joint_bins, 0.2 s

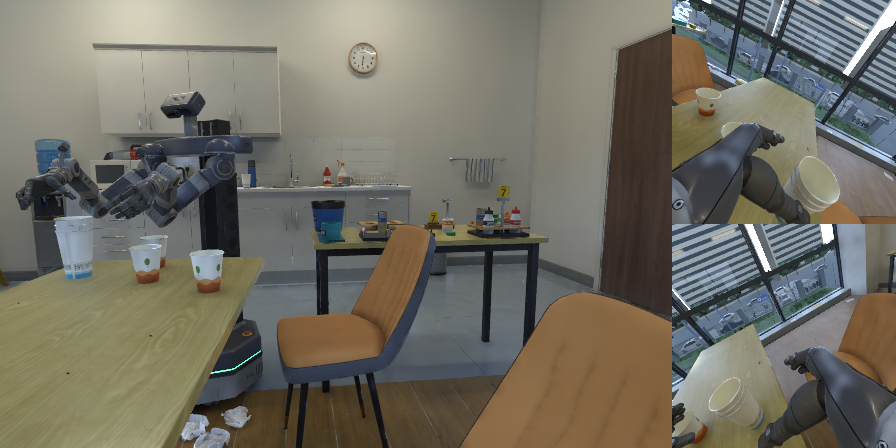R joints 6 63 -42 68 42 -51 70, 683 82 963, 15 84 -52, 98 -18 -1, 96, tips 15 -12 123, 21 106 124, 4 106 125, -13 107 122, -28 104 102. L joints -27 55 62 98 -14 -62 32, 653 320 941, 78 -39 -48, -45 -89 -1, 96, tips 15 12 123, 21 -102 125, 4 -106 126, -12 -107 122, -28 -104 102. Torso joints 440. Base. Camera 1344 1377 1022, -89 -44 -13, -44 90 -1

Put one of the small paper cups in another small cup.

128 128 128 128 128 128 128 255 128 128 128 128 128 128 128 128 128 128 128 128 128 128 128 134 131 120 127 105 112 123 255 128 128 128 128 128 128 128 128 128 128 128 128 128 128 128 128 128 128 128
